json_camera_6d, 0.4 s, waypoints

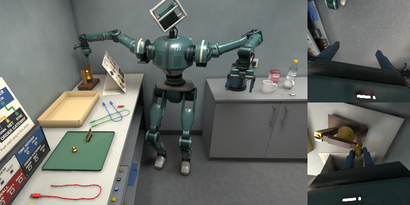R -587 -363 1821, 4 87 49, -35 -45 82, 26. L 481 -76 1147, 4 87 49, 95 12 -30, 110. Base. Camera 750, -4 -87 -49
{"right": {"position": [-0.587, -0.363, 1.821], "rotation": [-0.934, 0.207, -0.290, -0.354, -0.448, 0.821], "gripper": 0.026}, "left": {"position": [0.481, -0.076, 1.147], "rotation": [0.320, -0.473, 0.821, 0.947, 0.119, -0.300], "gripper": 0.110}, "base": [0.000, 0.000, 0.000]}

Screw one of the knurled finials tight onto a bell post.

{"right": {"position": [-0.586, -0.357, 1.825], "rotation": [-0.931, 0.207, -0.299, -0.362, -0.442, 0.821], "gripper": 0.020}, "left": {"position": [0.481, -0.076, 1.147], "rotation": [0.320, -0.473, 0.821, 0.947, 0.119, -0.300], "gripper": 0.110}, "base": [0.001, 0.000, 0.000]}
